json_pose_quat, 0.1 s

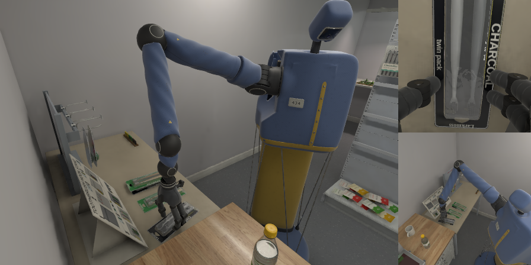R 614 -528 850, 0 0 -100, 43 90 0, 65, tips 0 -45 176, 15 43 178, -15 43 178. Base. Camera 1246 -245 1582, -87 -23 -43, -26 96 2
{"arm": {"position": [0.614, -0.528, 0.850], "rotation": [0.001, -0.220, -0.975, 0.000], "gripper": 0.065, "thumb": [0.000, -0.045, 0.176], "index": [0.015, 0.043, 0.178], "middle": [-0.015, 0.043, 0.178]}, "base": [0.000, 0.000, 0.000]}

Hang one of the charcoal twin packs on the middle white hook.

{"arm": {"position": [0.615, -0.529, 0.846], "rotation": [0.000, -0.220, -0.975, -0.001], "gripper": 0.066, "thumb": [0.000, -0.045, 0.177]}, "base": [0.000, 0.000, 0.001]}
